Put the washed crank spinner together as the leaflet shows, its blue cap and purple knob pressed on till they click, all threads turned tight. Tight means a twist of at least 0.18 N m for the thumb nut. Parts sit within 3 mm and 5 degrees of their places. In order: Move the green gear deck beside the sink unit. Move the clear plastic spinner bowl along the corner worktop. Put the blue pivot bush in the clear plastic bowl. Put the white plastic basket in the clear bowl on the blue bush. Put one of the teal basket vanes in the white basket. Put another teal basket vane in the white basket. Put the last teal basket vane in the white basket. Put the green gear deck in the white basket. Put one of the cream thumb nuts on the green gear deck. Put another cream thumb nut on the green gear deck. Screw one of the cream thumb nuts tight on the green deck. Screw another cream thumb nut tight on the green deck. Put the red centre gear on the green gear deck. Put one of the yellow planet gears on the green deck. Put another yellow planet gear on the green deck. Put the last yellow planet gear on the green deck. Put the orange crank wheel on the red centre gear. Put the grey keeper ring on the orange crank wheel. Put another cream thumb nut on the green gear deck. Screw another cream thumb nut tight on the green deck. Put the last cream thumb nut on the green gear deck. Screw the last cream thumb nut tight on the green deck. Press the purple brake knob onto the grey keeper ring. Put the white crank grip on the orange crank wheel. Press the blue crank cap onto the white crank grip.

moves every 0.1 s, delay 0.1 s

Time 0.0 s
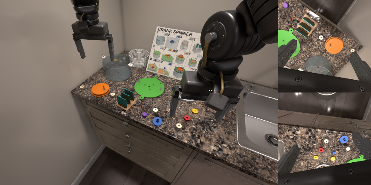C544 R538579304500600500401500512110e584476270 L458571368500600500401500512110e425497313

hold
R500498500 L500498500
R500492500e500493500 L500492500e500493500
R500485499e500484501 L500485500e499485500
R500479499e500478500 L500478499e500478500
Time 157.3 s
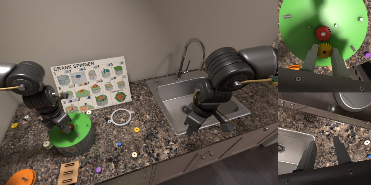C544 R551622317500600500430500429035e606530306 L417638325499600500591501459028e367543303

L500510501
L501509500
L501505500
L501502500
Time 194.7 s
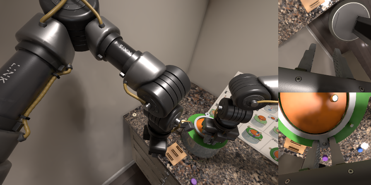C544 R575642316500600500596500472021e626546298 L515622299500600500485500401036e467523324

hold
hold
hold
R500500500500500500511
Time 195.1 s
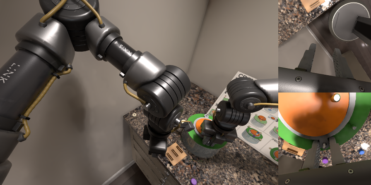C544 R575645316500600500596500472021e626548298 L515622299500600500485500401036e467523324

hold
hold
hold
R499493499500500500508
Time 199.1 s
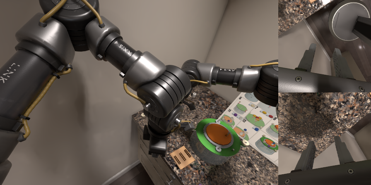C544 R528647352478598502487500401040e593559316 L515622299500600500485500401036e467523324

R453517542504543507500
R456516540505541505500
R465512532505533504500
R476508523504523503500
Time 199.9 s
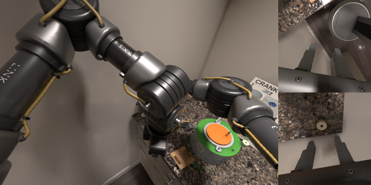C544 R504656373479594526422500437040e565574318 L515622299500600500485500401036e467523324

R501510500501500500500
R501520500e499509498
R501525500
R501524501
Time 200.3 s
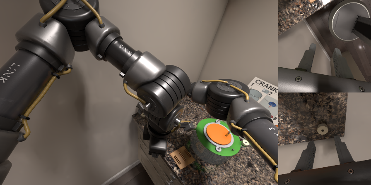C544 R505662373479594527422500437040e565576318 L515622299500600500485500401036e467523324

R501521500
R500515499
R499507500
hold
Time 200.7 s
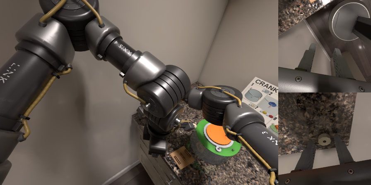C544 R505669373479594527422500437040e563581317 L515622299500600500485500401036e467523324

hold
R500500499500500500460
hold
hold
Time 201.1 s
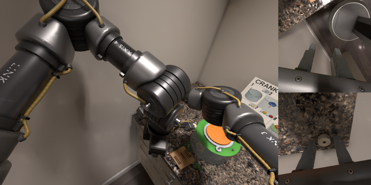C544 R505670373479594527422500437030e563582316 L515622299500600500485500401036e467523324

hold
R500500500
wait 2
R506493497500491500500 L514503505499497495464
R512487494500480500500 L531507510499494490500
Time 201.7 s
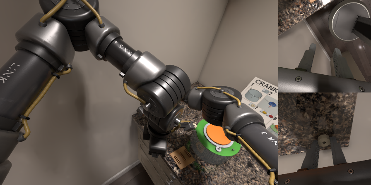C544 R505670373478594526423500436024e563582317 L515622299501600500485500401036e467523324

R521485492500466500500 L549511516499490484500
R528486488500456500500 L562514521499487479500
R531485486499452500500e523474502 L568515524499486476500
R531486485499452500500e513472503 L569515525501486475500
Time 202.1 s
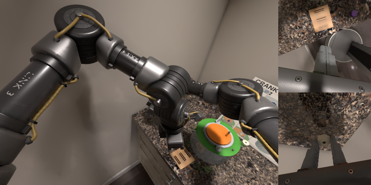C544 R514663368468594512466501406024e574575318 L537627307526597500501500400000e467533327

R531485485499451500500 L567513525503485475500
R533485485500451500500 L564512525504485476500e514541500
R534485485500451500500 L553510521504488481500e514533497
R535486485500451499500 L539507515503492486500
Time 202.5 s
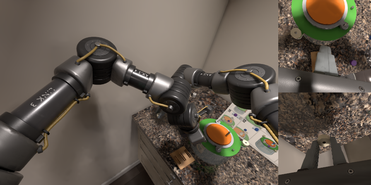C544 R528658362468594488536501407024e578565319 L564634317555583512522500402000e471551328

R535486485500450499500e481487502 L521504508502496491500
R535484487500451499500e480492502 L506500503
R534485487499451499500e479494502 L500499501501499499500
R536486488500451499500e484491501
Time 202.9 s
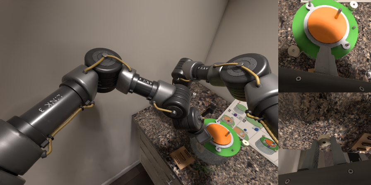C544 R543651356484594470588501453024e571557320 L572634321562577517527500404000e474558328

R537486488500451500500e492485499 L500500499
R537485489500451500500e499479498
R537487488500450499500e509479498
R537485490500450499500e515476497
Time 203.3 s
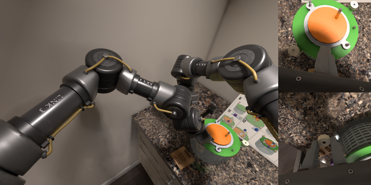C544 R559646352507594467597500523024e568551320 L572635321562577518527500404000e474558328

R536485492500451499500e522474495
R536486491500451499500e528475493
R535485492500451500500e533472490
R534485493499451500500e538475487
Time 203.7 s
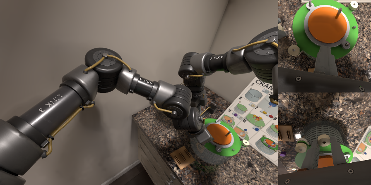C544 R574639348528594481557499582024e578540317 L572634321562577518527500404000e474558328

R534486493499451500500e544481484
R533486494499451500500e548482480
R532486494500452500500e552487476
R530486493500453500500e558493471
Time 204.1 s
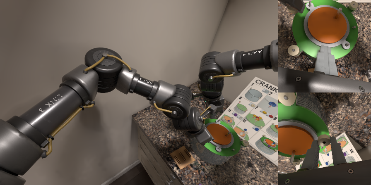C544 R588633346534594504490500599024e596531311 L572634321562577518527500404000e474558328

R525488494500459500500e553498471
R519491496500469500500
R510495498500482500500
R503498499
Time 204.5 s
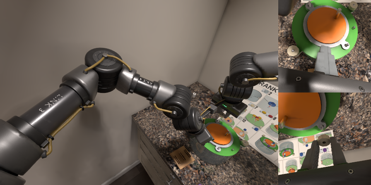C544 R598629344527594521440499580024e616529300 L572635321562577518527501404000e473558328

hold
hold
hold
hold
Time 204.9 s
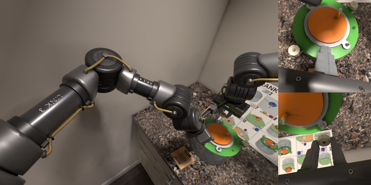C544 R599629344527594522438500579024e619529298 L572635320562577518527500404000e474558327

hold
R500500500
R500500500
hold
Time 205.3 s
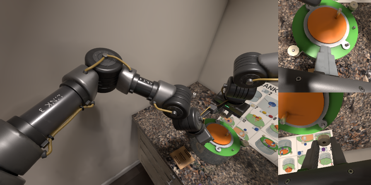C544 R599629344527594522438500579024e619529298 L572635321562577518527500404000e474558328

hold
hold
R500506500
R499512500
R499515500e502516504
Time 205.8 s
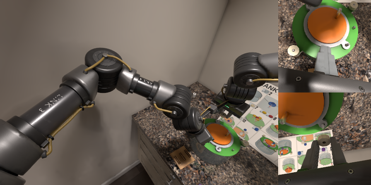C544 R599630344527594521438499579024e619529299 L572635321562577518527500404000e474558328

R500515500e505521503
R500513500
R500510500
R500505499
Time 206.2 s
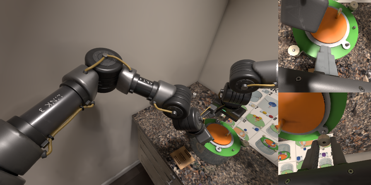C544 R599636344527594521438500579024e620536300 L572635321562577518527500404000e474558327

hold
hold
hold
R500500500
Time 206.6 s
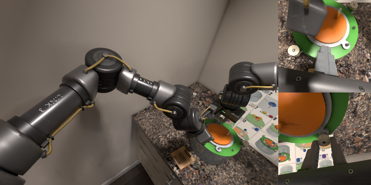C544 R599637344527594522438499579024e620537300 L572635321562577518527500404000e474558328

hold
R499500501
hold
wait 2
R500502500 L500510500500501500500
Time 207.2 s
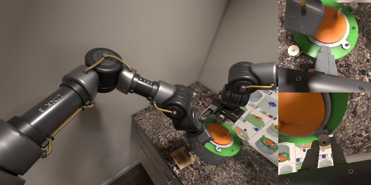C544 R598637344527594521438500579024e620537300 L572635321562577518527500404000e474558328

R500504500 L499520501
R500505500 L499520500
R499505500 L499514500
R499504500 L500510500
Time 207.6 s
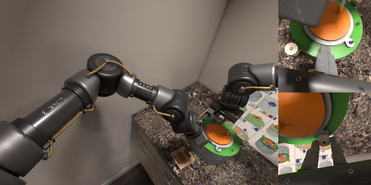C544 R598639344527594521438500579024e620538301 L572641321562577517527500404000e474563328

L500507500
L500504500
hold
hold
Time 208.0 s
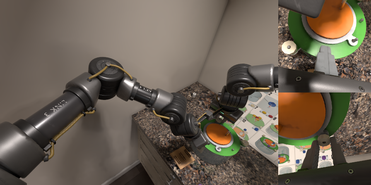C544 R599639344527594522438500579024e620539301 L572643321562576518527500404000e474565328

hold
R499501500499500500512
hold
hold
hold
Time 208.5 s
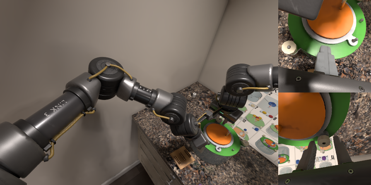C544 R598640344527594521438501579036e619539301 L572643321562576517527500404000e474565327

R501500500500500501500
R500501500498504504500
R499501499495508508500
R499501499493510510500
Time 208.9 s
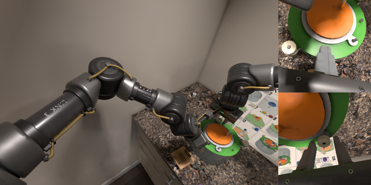C544 R598640344524595518441500581036e620539301 L572643321562576517527500404000e474565328

R499500499494510510500
R499500499494510510500
R499501499494511511500
R499501500495510511500
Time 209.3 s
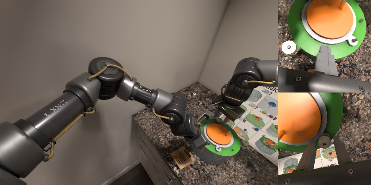C544 R598640343512599506454500589036e623541299 L572643321562576517527500404000e474565328

R499501500496509510464
R499500500498506506500
hold
hold
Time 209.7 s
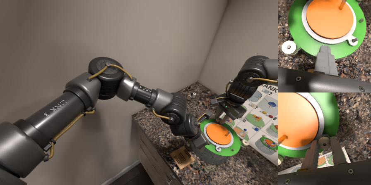C544 R597640343501600500464500593024e626543297 L572643321562577517527500404000e474565328

R499500500500504501500
R499500500500525501500
R499500500500547500500
R499500500500558500500
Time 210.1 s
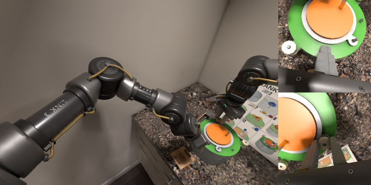C544 R597640343500600500487500599024e626544297 L572643321562576517527500404000e474565328

R499500500500561501500
R499500501500561500500
R499500501500561500500e502504499
R500500501501561500500e501498499
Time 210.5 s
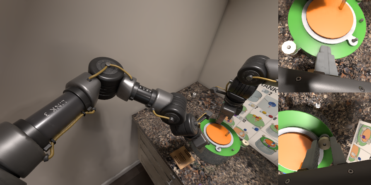C544 R597640343501600500568500573024e628548297 L572643321562577517527500404000e474565328

R500500501500560500500
R500500501500560500500e500499500
R500500501501560500500e501498499
R500500501500560500500
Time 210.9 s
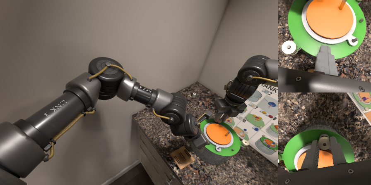C544 R597640343500600500600500493024e628548297 L572644321562576517527500404000e474565328

R500500501500560500500e500500500
R500500501500561500500
R500500501500561500500e498498501
R500500501500561500500e498497501
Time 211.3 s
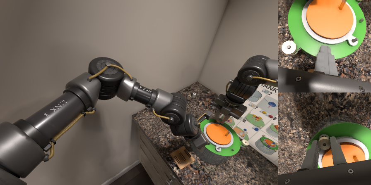C544 R597640343500600500558500419024e628549296 L572643321562576517527500404000e474565328

R500500501500560500500
R500500501500560500500e500499500
R500500500500561500500
R500500500500560500500e498497501
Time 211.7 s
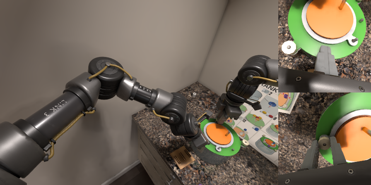C544 R597640343500600500475500403024e628549296 L572643321562576517527500404000e474565328

R500500500500561500500
R500500500500561500500e500501500
R500500500500560500500e500498500
R500500500500561500500
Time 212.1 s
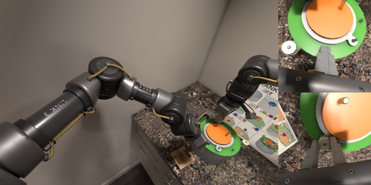C544 R597640343500600500409500459024e628549296 L572643321562576517527500404000e474565327

R500500500500556500500e502504499
R500500500500536500500
R500500500500514500500
hold
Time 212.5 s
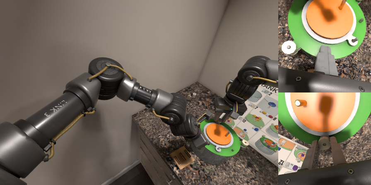C544 R597641343500600500402500522024e628550296 L572644321562576517527500404000e474565327

hold
hold
R500500500500500500512
hold
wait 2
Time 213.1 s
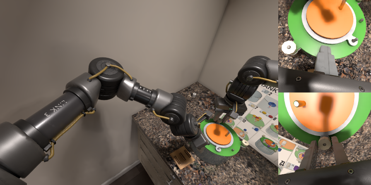C544 R597641343500600500403500523036e629550296 L572644321562576517527500404000e474565327

R500500500500496500500
R500500500500477500500
R500500501500456500500
R500500501500446500500e496490502
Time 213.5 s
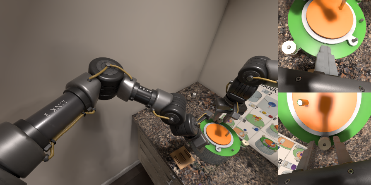C544 R597641343500600500400500509036e629549296 L572644321562576517527500404000e474565327

R500500501500443500500
R500500500500443500500
R500500500500443500500
R500500500500443500500e495488502
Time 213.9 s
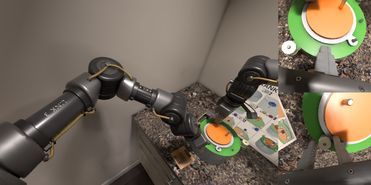C544 R597640343500600500425500434036e627546297 L572643321562576517527500404000e474565328

R499500500500442500500
R500499500500442499500
R500500500500444500500e500499500
R500500501500443500500
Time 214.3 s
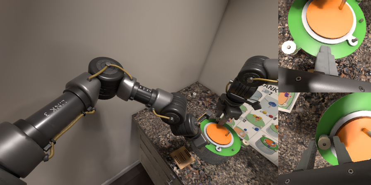C544 R597640343500600500498500400036e625541297 L572643321562576517527500404000e474565328

R501500500500443500500e500501500
R500500500500443500500
R500500500500443500500e500499500
R500500501500443500500e501502500
